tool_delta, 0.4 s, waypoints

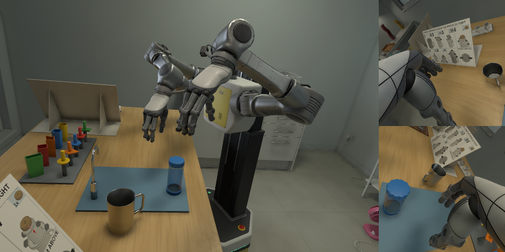R -83 402 858, 1 100 0, -42 0 -91, 70, tips 12 8 134, 26 94 136, 7 94 135, -11 44 71. L 43 232 590, 0 100 -1, 59 0 81, 104, tips 9 10 133, 25 -112 135, 6 -113 135, -11 -113 131. Base. Camera 601, 4 39 92, 99 -10 0

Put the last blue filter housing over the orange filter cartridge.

R507506503501499500501t500500500m500500500r500500500 L491495506500501500500 B516542570
